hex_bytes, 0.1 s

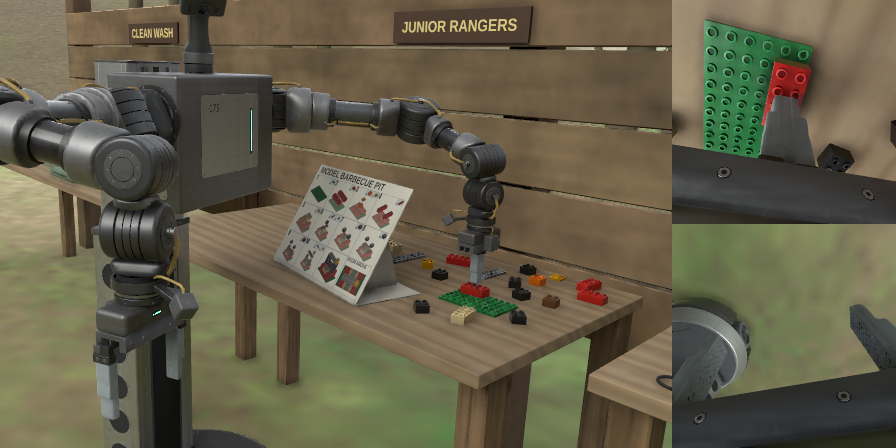R -233 411 789, 0 100 0, -43 0 -90, 110. L 356 491 1550, 0 100 0, 73 0 68, 0. Base. Camera 541, 1 23 97, 100 -3 0

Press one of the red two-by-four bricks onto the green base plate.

8008008008008008000008077FE806800800800FFF800800800
